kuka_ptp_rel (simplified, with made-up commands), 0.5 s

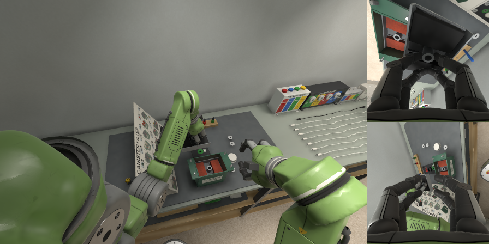R joints -28 -41 85 108 121 145 -53, 408 -23 1212, 57 30 -77, -71 -29 -64, 25, tips 18 -20 147, 18 20 146, -18 20 147, -18 -20 147. L joints 3 -12 66 70 134 139 8, 541 193 1035, 25 -11 -96, 48 88 3, 17, tips 18 16 146, 18 -16 146, -18 -5 145, -18 6 145. Torso joints 791. Base. Camera 103 37 1637, 60 31 -74, 46 -89 0

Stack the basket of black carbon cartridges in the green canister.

L: PTP_REL {A1 -3.38, A2 1.13, A3 -5.12, A4 1.31, A5 4.17, A6 -4.94, A7 4.29}
L: GRIP(1.9)
